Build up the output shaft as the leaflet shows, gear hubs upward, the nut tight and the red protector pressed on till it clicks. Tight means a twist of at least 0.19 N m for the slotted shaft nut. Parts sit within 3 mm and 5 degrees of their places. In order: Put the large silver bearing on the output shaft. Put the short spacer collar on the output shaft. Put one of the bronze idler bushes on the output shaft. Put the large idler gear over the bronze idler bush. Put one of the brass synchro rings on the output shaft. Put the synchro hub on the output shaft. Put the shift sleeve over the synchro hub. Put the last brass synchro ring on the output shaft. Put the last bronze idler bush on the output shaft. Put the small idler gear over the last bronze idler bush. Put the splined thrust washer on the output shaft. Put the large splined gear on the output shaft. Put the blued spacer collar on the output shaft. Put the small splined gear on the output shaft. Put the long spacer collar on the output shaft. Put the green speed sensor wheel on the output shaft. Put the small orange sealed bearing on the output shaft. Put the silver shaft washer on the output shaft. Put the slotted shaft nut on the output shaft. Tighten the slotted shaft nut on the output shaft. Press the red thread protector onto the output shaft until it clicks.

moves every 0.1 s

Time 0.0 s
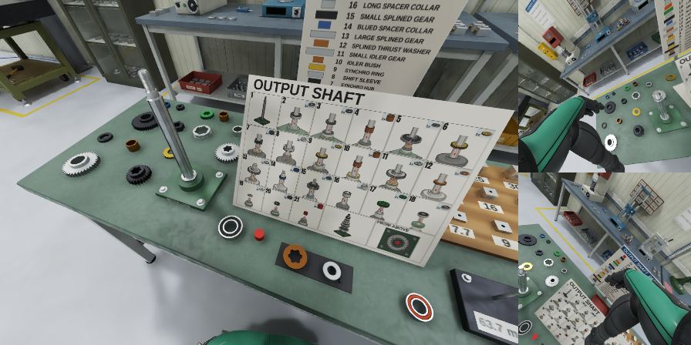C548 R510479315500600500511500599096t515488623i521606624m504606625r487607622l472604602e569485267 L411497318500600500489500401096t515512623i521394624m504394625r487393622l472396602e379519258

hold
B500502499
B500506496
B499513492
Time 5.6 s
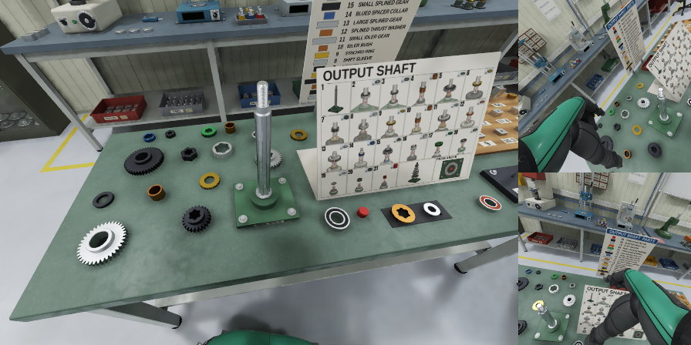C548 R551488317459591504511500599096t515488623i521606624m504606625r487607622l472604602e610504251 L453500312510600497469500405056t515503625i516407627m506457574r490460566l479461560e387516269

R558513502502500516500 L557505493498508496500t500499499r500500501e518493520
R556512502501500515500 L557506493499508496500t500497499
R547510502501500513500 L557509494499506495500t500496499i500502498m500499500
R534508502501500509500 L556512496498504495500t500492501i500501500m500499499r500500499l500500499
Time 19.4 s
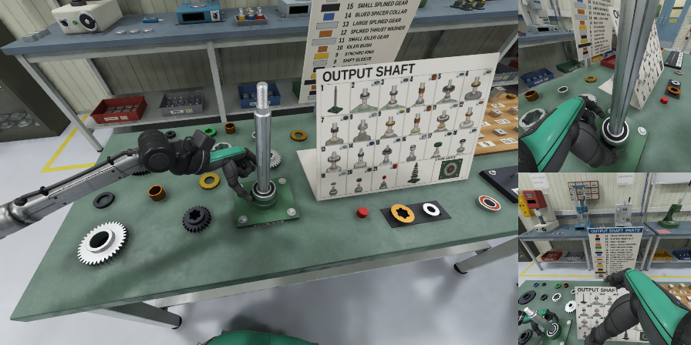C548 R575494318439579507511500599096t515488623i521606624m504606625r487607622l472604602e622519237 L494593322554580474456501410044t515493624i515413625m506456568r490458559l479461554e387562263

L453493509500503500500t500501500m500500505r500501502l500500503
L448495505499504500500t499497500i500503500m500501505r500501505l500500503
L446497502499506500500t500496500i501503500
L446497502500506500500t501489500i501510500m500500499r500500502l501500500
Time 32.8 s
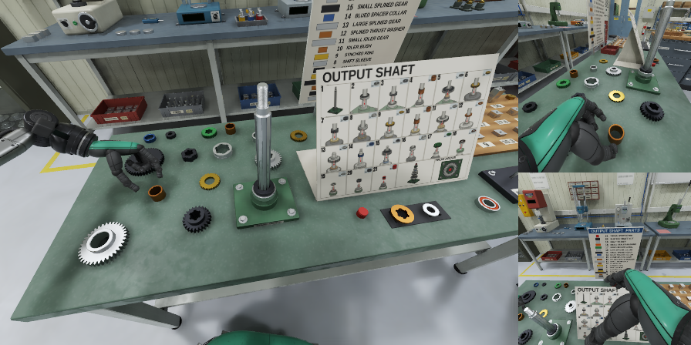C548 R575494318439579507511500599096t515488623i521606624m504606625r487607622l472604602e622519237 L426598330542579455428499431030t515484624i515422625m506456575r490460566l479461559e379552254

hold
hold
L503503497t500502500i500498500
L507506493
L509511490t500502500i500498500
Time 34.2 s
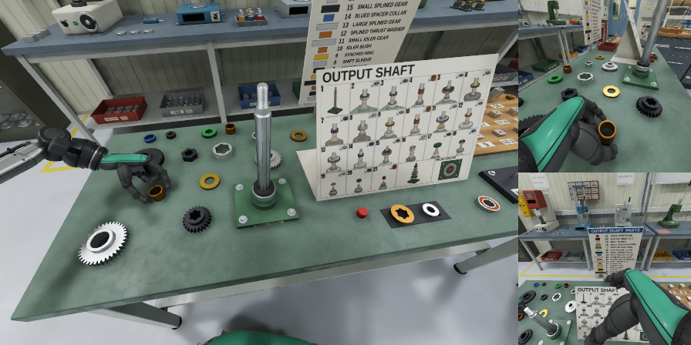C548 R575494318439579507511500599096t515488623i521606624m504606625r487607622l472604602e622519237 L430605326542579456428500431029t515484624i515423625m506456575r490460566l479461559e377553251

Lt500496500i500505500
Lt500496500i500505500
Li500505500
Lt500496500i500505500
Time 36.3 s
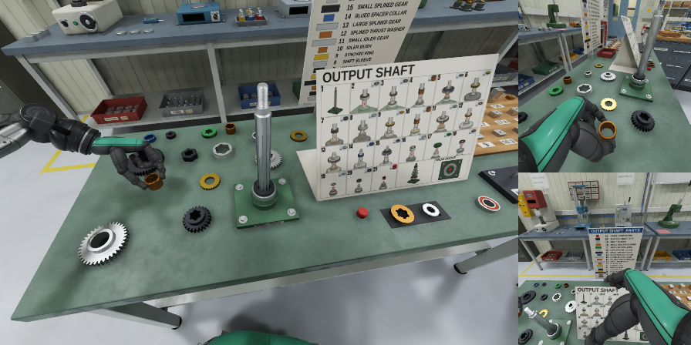C548 R575494318439579507511500599096t515488623i521606624m504606625r487607622l472604602e622519237 L435590326542579456428500431017t515476624i516432625m507455563r490459557l478459551e376549251

L534460500r500499499
L536460500
L537460500
L537460500
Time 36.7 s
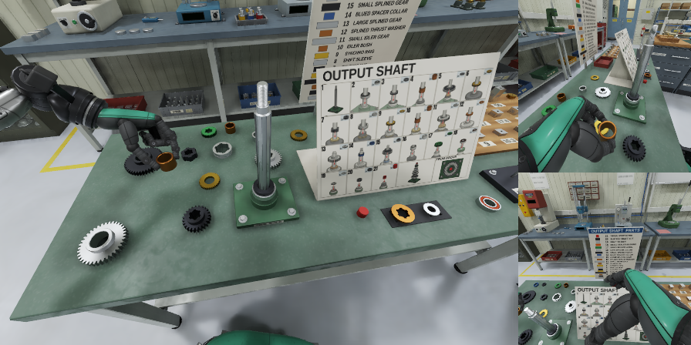C548 R575493318439579507511500599096t515488623i521606624m504606625r487607622l472604602e622519237 L450573326542579456428500431017t515476624i516432625m507455563r490458556l478459551e378548254

L537461500
L537461500
L537460500
L537460499500500499500e515498526
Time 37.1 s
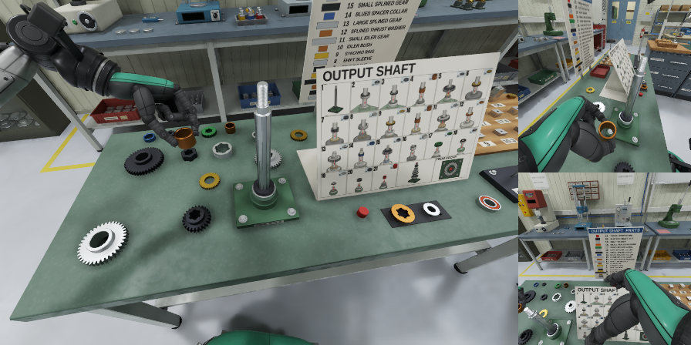C548 R575493318439579507511500599096t515488623i521606624m504606625r487607622l472604602e622519237 L465557326542579456428500431017t515476624i516432625m507455563r490458556l478459551e383549263

L537460500
L536460500
L537460500
L537460500
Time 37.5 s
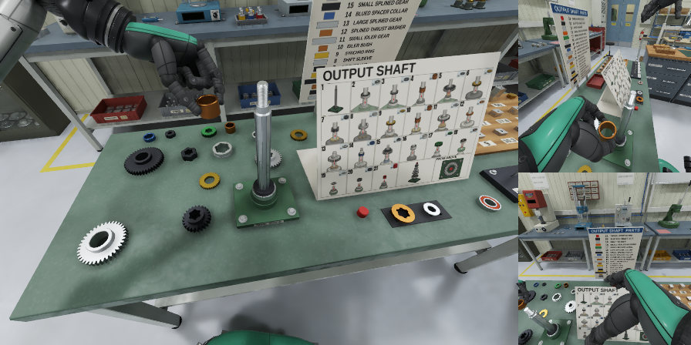C548 R575493318439579507511500599096t515488623i521606624m504606625r487607622l472604602e622519237 L480541326542579455427500431017t515476624i516432625m507455563r490458556l478459551e391547275

L536462500
L533464500
L527470500
L520478500
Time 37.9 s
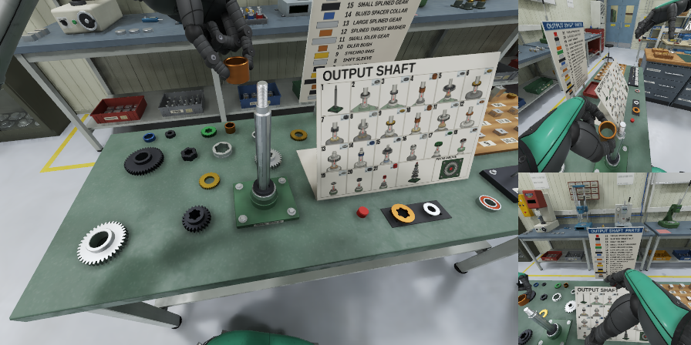C548 R575493318439579507511500599096t515488623i521606624m504606625r487607622l472604602e622519237 L492528326542579455427500431017t515476624i516432625m507455563r490458556l478459551e401542286

L511487500
L504494499
hold
hold
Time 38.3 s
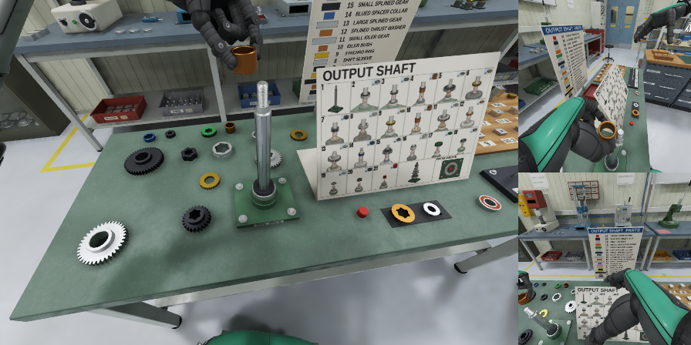C548 R575493318439579507511500599096t515488623i521606624m504606625r487607622l472604602e622519237 L494525326542579456428500431017t515476624i516432625m507455563r490458556l478459551e404540288

L500500500
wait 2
L507499494
L513501488500500501500e500496500
L516509484500500502500e499500499
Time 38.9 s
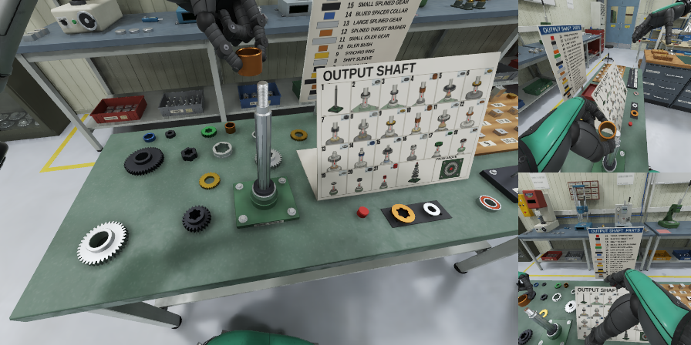C548 R575493318439579507511500599096t515488623i521606624m504606625r487607622l472604602e622519237 L497526323542579455427500431017t515476624i516432625m507455563r490458556l478459551e404540288

L514518486
L509527491
L503528497t504477494r500499500
L499523500
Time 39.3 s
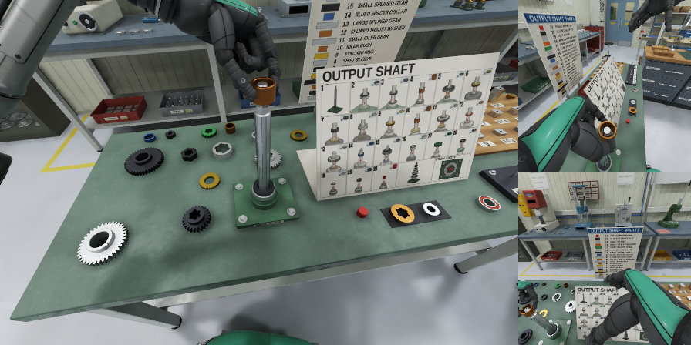C548 R575494318439579507511500599096t515488623i521606624m504606625r487607622l472604602e622519237 L501535320541580455428499431017t515476624i516432625m507455563r490458556l478459551e403544286

L499515500
L500511499
L500512499t502477493
L500520500
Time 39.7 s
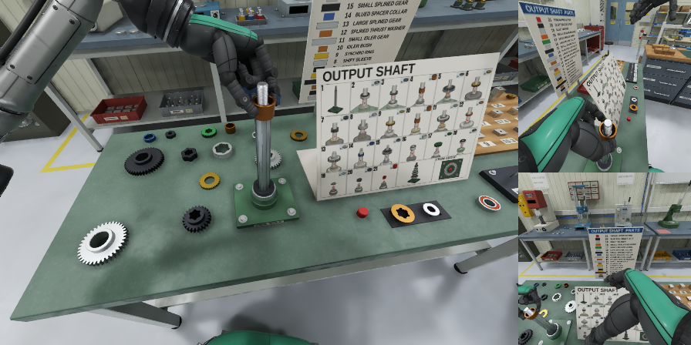C548 R575494318439579507511500599096t515488623i521606624m504606625r487607622l472604602e622519237 L501541320541580455428499431017t517476624i516432625m507455563r490457556l478459551e401547285

L500530500
L500541500
L500548500e491516487
L500552500e491515486
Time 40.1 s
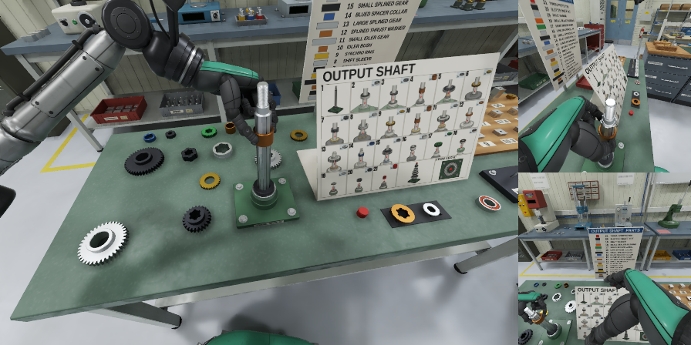C548 R575494318439579507511500599096t515488623i521606624m504606625r487607622l472604602e622519237 L501557320541580455428499431017t516476624i516432625m507455563r490457556l478459551e398553281

L500551500
L500551500
L500548500
L500539500t501477493
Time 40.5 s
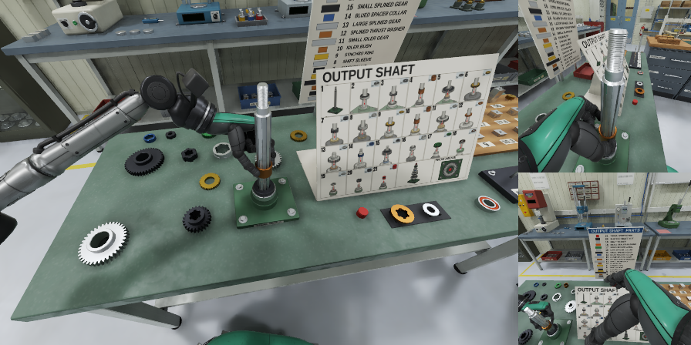C548 R575494318439579507511500599096t515488623i521606624m504606625r487607622l472604602e622519237 L501578320541579455427499431017t516476624i516432625m507455563r490457556l478459551e396560276

L500528500
L500518499
L500512499
L500506500
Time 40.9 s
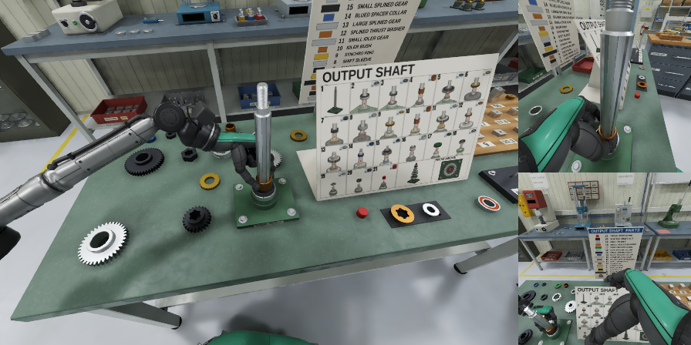C548 R575494318439579507511500599096t515488623i521606624m504606625r487607622l472604602e622519237 L501587320541579455428499431017t515476624i516432625m507455563r490457556l478459551e396563274

hold
L500501500500500501500
hold
hold
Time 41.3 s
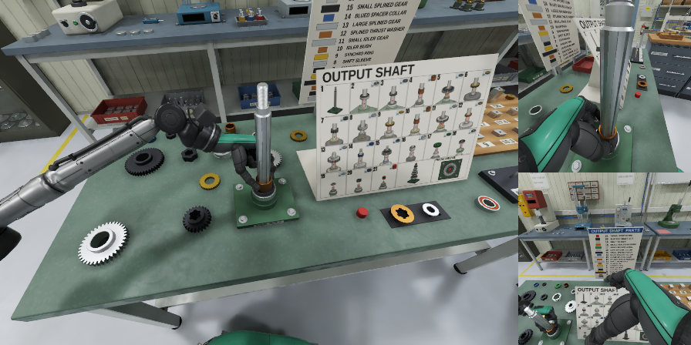C548 R575494318439579507511500599096t515488623i521606624m504606625r487607622l472604602e622519237 L501587320541580456428499431017t516476624i516432625m507455563r490457556l478459551e396563274

Lt501488497i501511497
Lt500499500i500500501
L500500500t500501500i500499500
Lt500501500i500499500
L500499500t500502500i500498500
L499498501t500502500i500498500
L493497506t500508500i500492500m500501504r500501502l500500502
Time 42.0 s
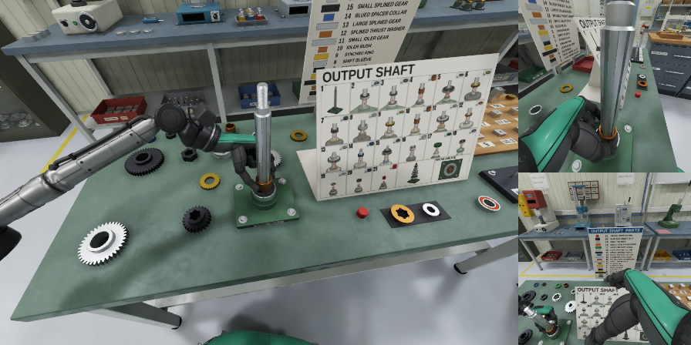C548 R575494318439579507511500599096t515488623i521606624m504606625r487607622l472604602e622519237 L500587320541580456428498431022t516479625i516429626m507455563r490457556l478459551e396563274

L486495513t500501500i500498500m500500506r500503504l500501503
L474493521500499499500t499504500i499495500m500500506r500502506l501502506
L464492524501498499500t499500500i499499500m500500506r500501504
L453495523501497499500t500506500i500493500m500501505l500500503
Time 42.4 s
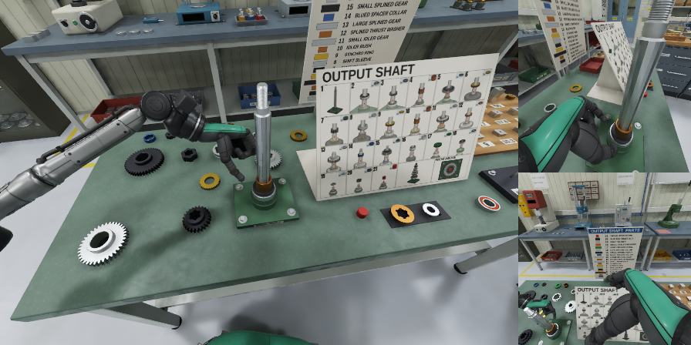C548 R575494318439579507511500599096t515488623i521606624m504606625r487607622l472604602e622519237 L491584328542580456429499430029t515484625i515423626m507456570r490460562l479461556e394561273

L447499520501496499500t500501500i500499500r500500502l500500502e480489484
L444502518502496498500t500505500i500495500r500500502l500500502e480489482
L444503517502496498500t500502500i500498500r500500502e483490482
L444503516502496498500t500507500i500493500m500500501r500500502
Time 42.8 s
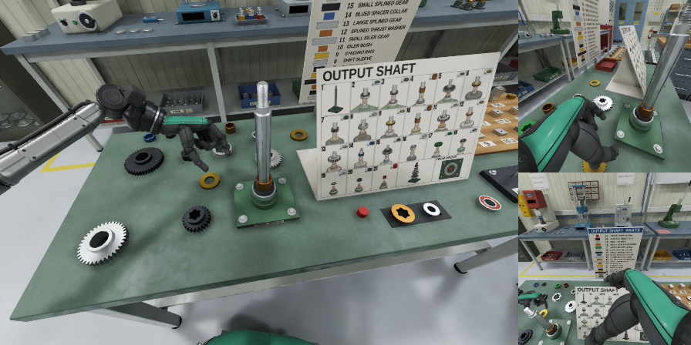C548 R575493318439579507511500599096t515488623i521606624m504606625r487607622l472604602e622519237 L469585336546580461433503426035t515488625i515419626m507457574r490460564l479461559e386557265

L444503517502495498500t500502500i500498500
L444503517502495499500t500506500i500494500
L444503517501496499500
L445503517501496498500t500509500i500491500
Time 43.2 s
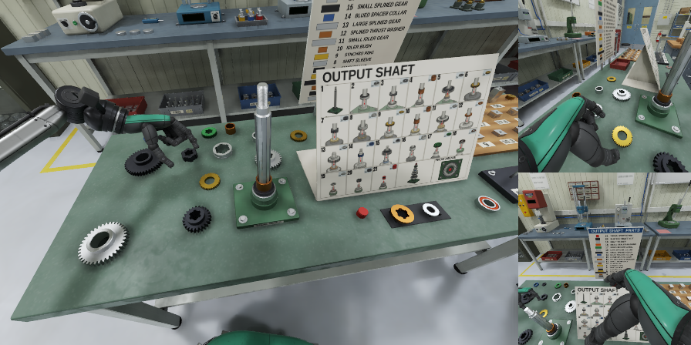C548 R575494318439579507511500599096t515488623i521606624m504606625r487607622l472604602e622519237 L447586343551579466438506422044t515494625i515412626m507457574r490460566l479461559e383555261

L445503517502496498500t500505499i500496499
L444503517502495499500t500507499i500494499
L444502517502495499500t500505500i500495500e502497507
L445504516502496499500t500506500i500494500e506497512
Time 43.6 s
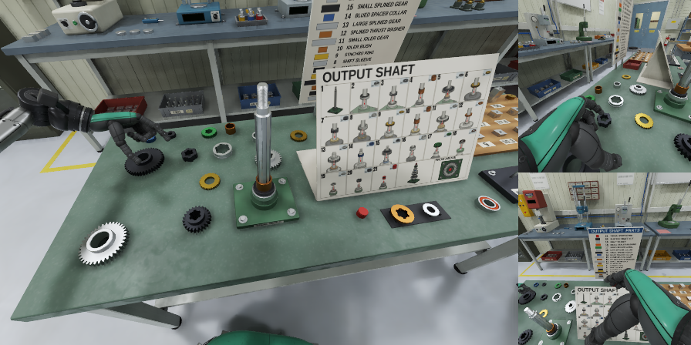C548 R575494318439579507511500599096t515488623i521606624m504606625r487607622l472604602e622519237 L424587350555579472443510418056t515502624i515404625m507457574r490460566l479461559e383555262

L447506516502496499500t500501500i500499500
L453512515502496499500t500504500i500497500
L462519512502497499500t500503500
L477522507501498500500
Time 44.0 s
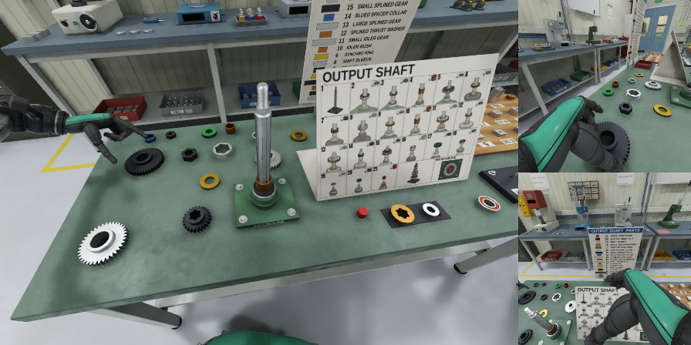C548 R575494318439579507511500599096t515488623i521606624m504606625r487607622l472604602e622519237 L405592356558578477448514416064t515507624i515399625m507457574r490460566l479461559e389555270

L490520503
L497512501
L500504500
hold
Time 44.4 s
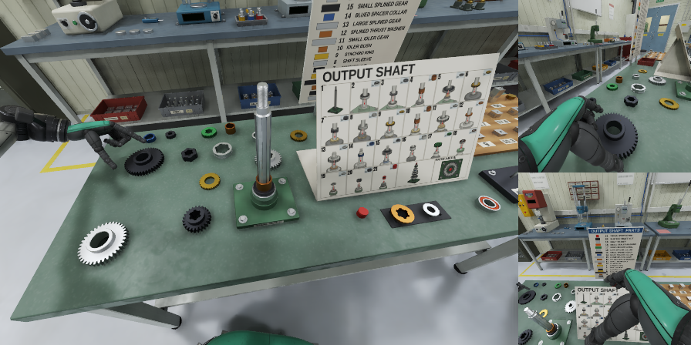C548 R575494318439579507511500599096t515488623i521606624m504606625r487607622l472604602e622519237 L402597357558578477449514415064t515507624i515399625m507457574r490460566l479461559e392556273

hold
hold
L505503497t500503499i500498499
L510506494500500499500
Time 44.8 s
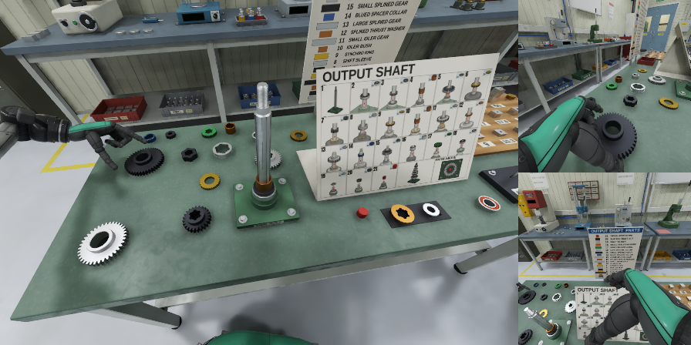C548 R575494318439579507511500599096t515488623i521606624m504606625r487607622l472604602e622519237 L403598356558578477449513415066t515509624i515399625m507457574r490460566l479461559e391556272

L512510492t500502500
L511513493
L507513495
L503511498
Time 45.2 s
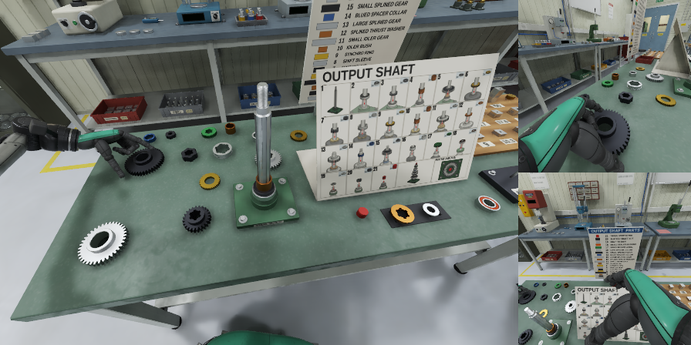C548 R575494318439579507511500599096t515488623i521606624m504606625r487607622l472604602e622519237 L407603354558578477449514415068t515510624i515397624m507457574r490460566l479461559e389560267

L501507500
hold
hold
Lt500496501i500507501
Lt500493501i500509501
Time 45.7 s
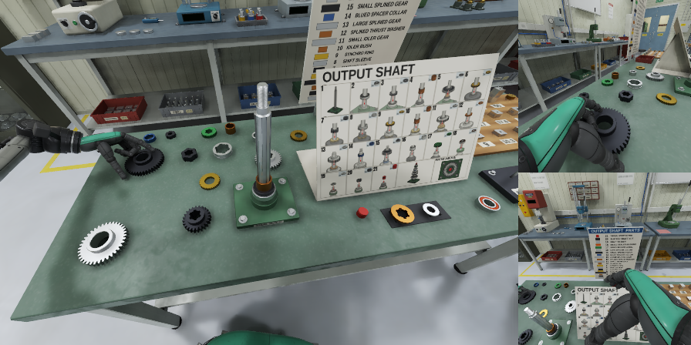C548 R575494318439579507511500599096t515488623i521606624m504606625r487607622l472604602e622519237 L407605354559578477449514415066t515509624i515399625m507457574r490460566l479461559e389560268

Li500508501
Lt499495500i500501500
L500500499t499496500
Lt499496500
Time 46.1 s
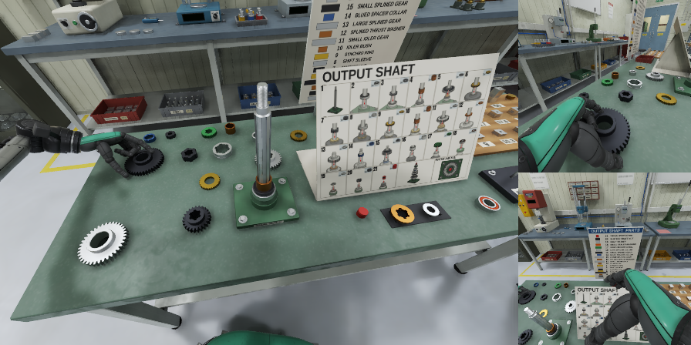C548 R575494318439579507511500599096t515488623i521606624m504606625r487607622l472604602e622519237 L407605354558578477449514415057t516502625i515404625m507457574r490460566l479461559e389560267

Lt499495500
Lt499496500
Lt499496500
Lt499496500
Lt499496500
Lt499500500i500503501
Lt500485500i501519501m500500498r500500499l500500499
Lt501469497i502535499m500500497r500500497l500500497
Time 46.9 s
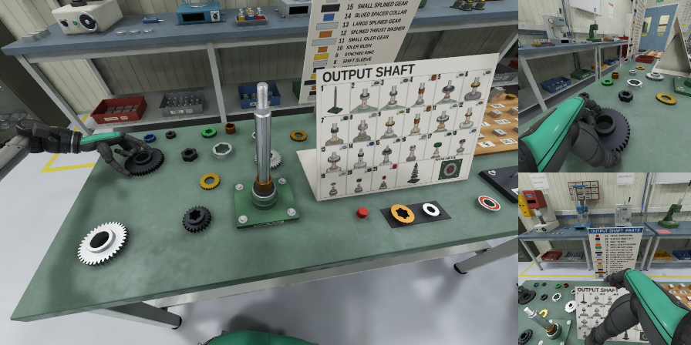C548 R575494318439579507511500599096t515488623i521606624m504606625r487607622l472604602e622519237 L407605354558578477449514415049t515496625i515407625m507457573r490460565l478460559e389560267

Lt502456492i503545494m500500497l501500497
Lm500500497r500500497
Lt503456491i504544493m500500497r500500497l501499498
Lm500500497l500500498
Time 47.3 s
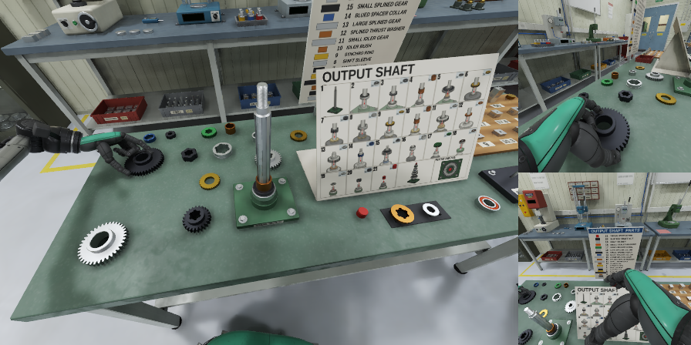C548 R575494318439579507511500599096t515488623i521606624m504606625r487607622l472604602e622519237 L407605354558578477448514415048t516495625i515407625m507457569r490460561l479460555e389560267

Lm500500497r500500497l500500498
Lm500500497l500500498
Lm500500497r500499497l500499498
hold
L500498500m500499497l500499498
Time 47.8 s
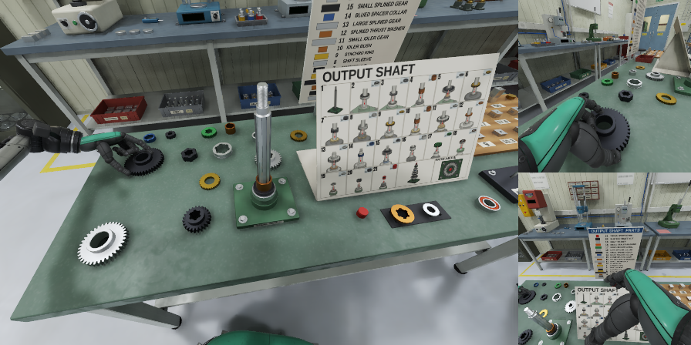C548 R575494318439579507511500599096t515488623i521606624m504606625r487607622l472604602e622519237 L407605354558578477449513415048t516495625i515407625m507456565r490459558l479459552e389560267

L500495500r499499499
L500491500
L500486500
L502478499t504455491r500499499l500499500
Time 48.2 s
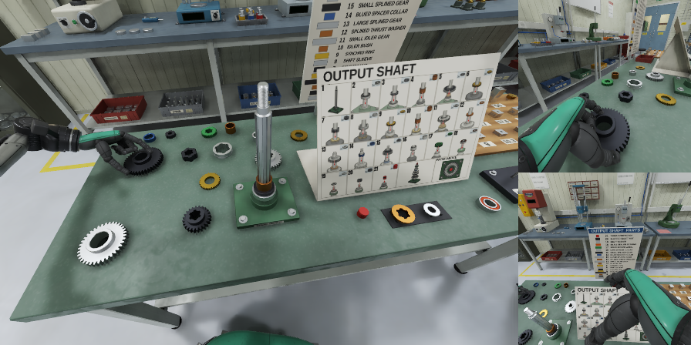C548 R575494318439579507511500599096t515488623i521606624m504606625r487607622l472604602e623519236 L407603354558578477449513415049t514496625i515408625m507455563r490458557l478459551e388559266

L504472498
L510465496e488488489
L520462494501501499500e486487486
L530461490501502499500e486487484
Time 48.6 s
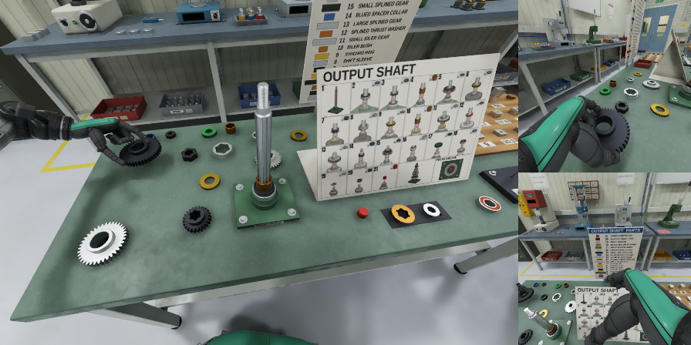C548 R575494318439579507511500599096t515488623i521606624m504606625r487607622l472604602e623519236 L411591352558578477448513415049t514496625i515408625m507455563r490458556l478458551e384555262

L537462487501503499500e488488485
L540460486501503500500e490487487
L541460486501503500500e492488491
L541460486501503499500e494489495
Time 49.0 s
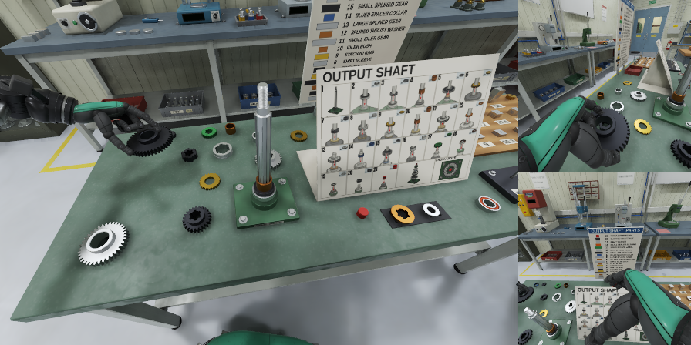C548 R575494318439579507511500599096t515488623i521606624m504606625r487607622l472604602e623519237 L427577347557578475445513418049t514496625i515408625m507455563r490458556l478458551e380551257

L541460487
L540460487500502499500
L540460486500503499500t506455491r500499500
L540460486501503499500
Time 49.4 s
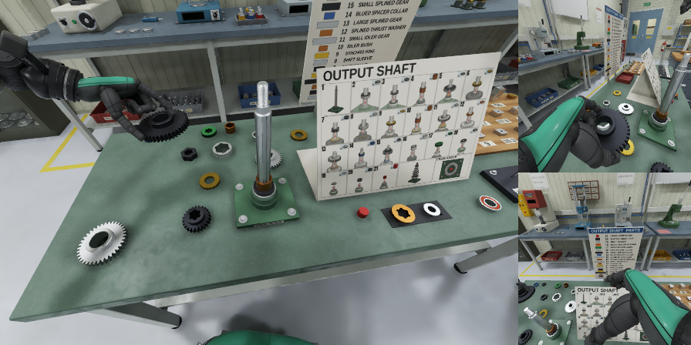C548 R575493318439579507511500599096t515488623i521606624m504606625r487607622l472604602e622519237 L443562342556578473442514420049t514496625i515408625m507455563r490457556l478458551e379547257

L541461486501503499500
L541461487
L541461487500502499500
L540461487501503500500e511495520
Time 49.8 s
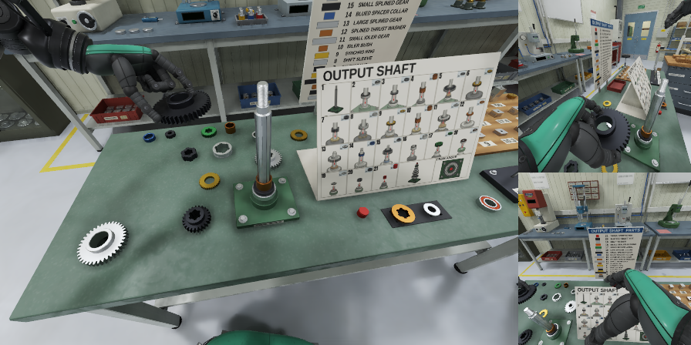C548 R575493318439579507511500599096t515488623i521606624m504606625r487607622l472604602e622519236 L460547336556578471439514422049t516496625i514408625m507455563r490457556l478458551e382547263

L539461486501503500500
L537463487501502499500
L534466488500502499500
L529471490500502499500
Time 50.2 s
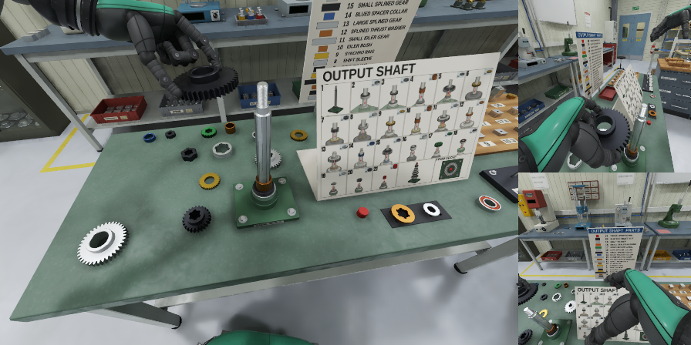C548 R575494318439579507511500599096t515488623i521606624m504606625r487607622l472604602e622519237 L475533331554578469436514424049t516496625i514408625m507455563r490457556l478458551e388545272

L524475492
L518481494501501499500
L512485495
L506490497
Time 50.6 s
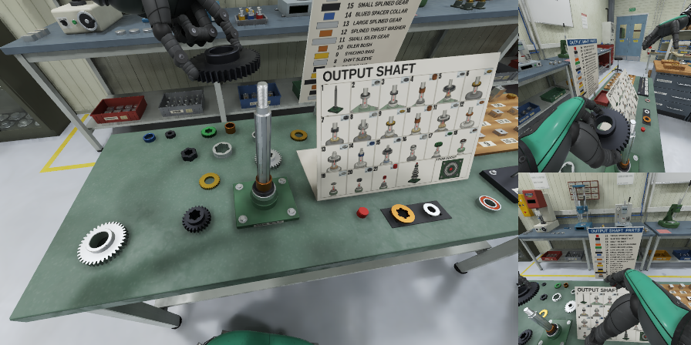C548 R575494318439579507511500599096t515488623i521606624m504606625r487607622l472604602e622519237 L484526328554578468435514425049t516496625i514408625m507455563r490457556l478458551e392543278

L502494498
hold
hold
hold
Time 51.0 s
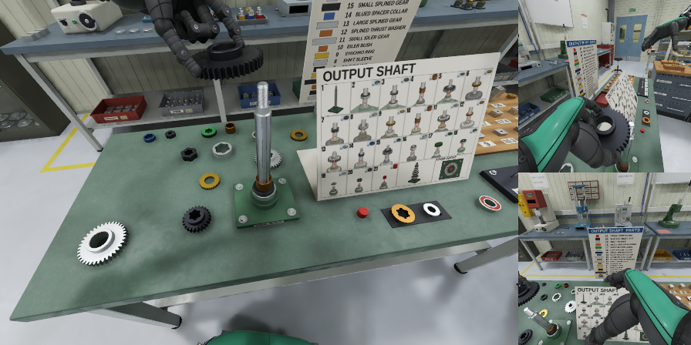C548 R575494318439579507511500599096t515488623i521606624m504606625r487607622l472604602e622519236 L484525328554578468435514425049t516496625i514408625m507455563r490457556l478458551e393543278

hold
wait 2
L499496498
hold
hold
